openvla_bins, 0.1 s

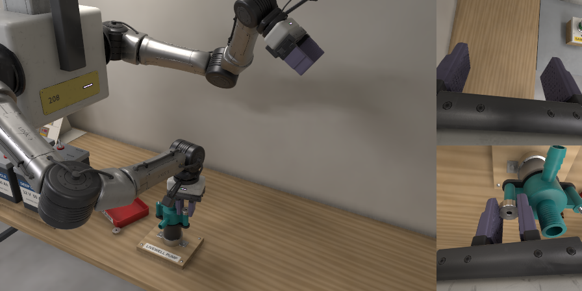R -90 177 1026, -5 88 48, -98 -14 16, 22. L 205 -191 818, 70 71 -3, -45 41 -80, 94. Base. Camera 808, 5 -88 -48

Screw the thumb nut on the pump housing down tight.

128 128 128 127 139 134 0 128 128 128 128 128 128 255 128 128 128
